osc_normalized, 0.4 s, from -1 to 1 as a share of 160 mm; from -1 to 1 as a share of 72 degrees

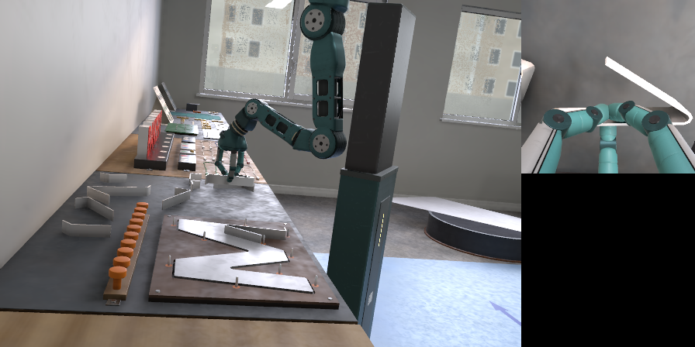R 340 -11 88, 0 0 -100, -99 -14 0, 0, tips 0 -6 150, 5 3 151, -9 5 151. Base. Camera -446 1417 422, 42 -89 -19, -89 -44 11

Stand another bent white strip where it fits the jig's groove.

[0.002, 0.004, -0.001, 0.000, 0.000, 0.000, 0.35, 0.000, 0.000, 0.000, 0.000, 0.000, 0.000, 0.000, 0.000, 0.000, 0.224, 0.012, 0.087]
